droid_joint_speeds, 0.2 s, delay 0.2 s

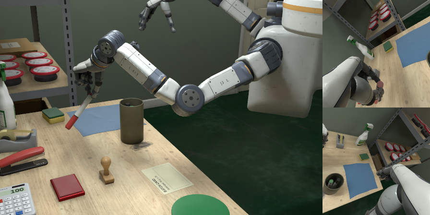R joints 123 6 -79 80 -95 99 -107, 438 63 399, 0 0 -100, 100 0 0, 96, tips 15 -12 123, 21 106 124, 4 106 125, -13 107 122, -28 104 102. L joints 57 42 -11 74 59 -87 -25, 567 327 229, 13 -1 -99, -89 44 -13, 5, tips 15 -32 124, 17 -58 125, 7 -45 62, -10 -42 56, -22 -41 51. Torso joints 655. Camera 12 1280 624, 29 -88 -38, -95 -32 2

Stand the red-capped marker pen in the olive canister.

[0.00, 0.00, 0.00, 0.00, 0.00, 0.00, 0.00, 0.00, 0.000, 0.000, 0.000, 0.000, 0.000, 0.000, 0.000, 0.000, 0.000, 0.000, 0.000, 0.000, 0.000, 0.000, 0.000, 0.11, -0.14, 0.13, 0.23, 0.15, -0.37, 0.85, 1.00, 0.000, 0.000, 0.000, 0.000, 0.000, 0.000, 0.000, 0.000, 0.000, 0.000, 0.000, 0.000, 0.000, 0.000, 0.000, 0.000]
